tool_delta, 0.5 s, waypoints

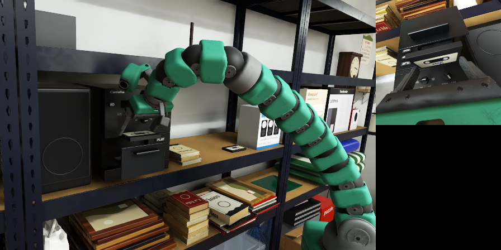R -134 163 783, -43 76 49, -76 0 -65, 99. Camera 1350, 1 18 98, 100 -6 0

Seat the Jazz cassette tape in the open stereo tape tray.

R495501522500499500491
